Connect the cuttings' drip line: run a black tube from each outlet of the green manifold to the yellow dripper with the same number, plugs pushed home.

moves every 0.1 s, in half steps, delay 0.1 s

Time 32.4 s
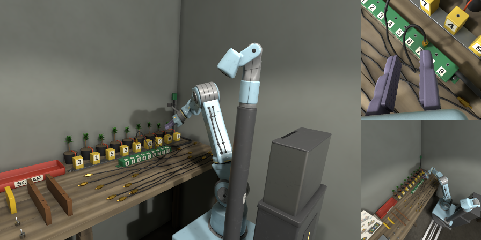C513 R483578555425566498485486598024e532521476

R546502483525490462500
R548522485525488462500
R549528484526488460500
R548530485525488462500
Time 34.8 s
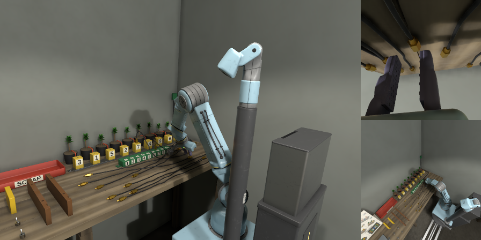C513 R515621547532587538424500565019e510527466

R510526508500502500500
R504514502
R501504502
hold
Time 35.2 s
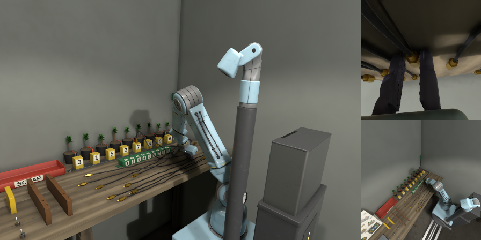C513 R517625549534587537425501566019e508529468

hold
R500500500500500500481
hold
hold
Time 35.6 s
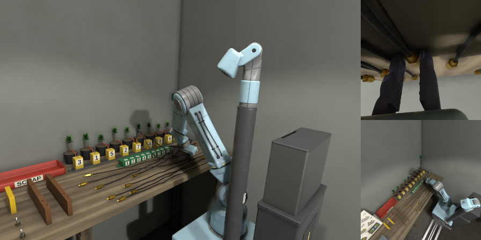C513 R517625549533587537425501566015e508529468

hold
hold
hold
hold
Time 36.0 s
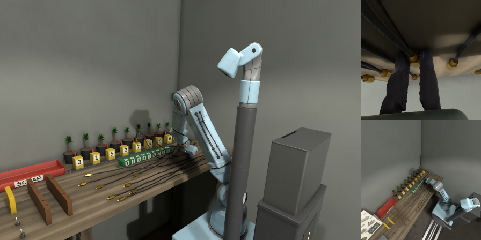C513 R517625549533587537425501566013e508529468

hold
R494476502499502506500
R486452507497504514500
R475450512494508526500
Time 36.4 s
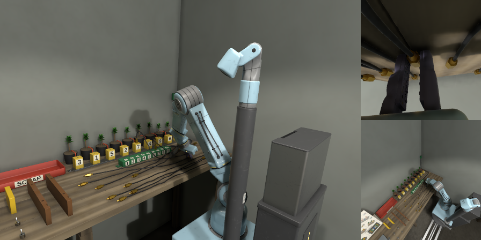C513 R516622549531588536426499567013e513526467

R463456520490512536500
R457458522488512542500
R454458521487512545500
R454456524488512547500
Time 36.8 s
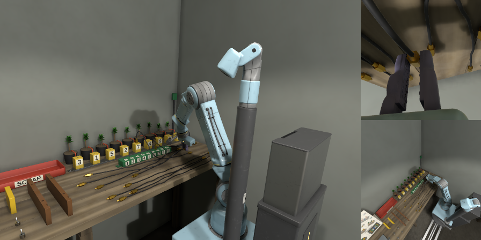C513 R508612553509596527434485574013e524522472

R452454525488512547500
R452460525487512545500
R448466526484514545500
R446476527483512543500
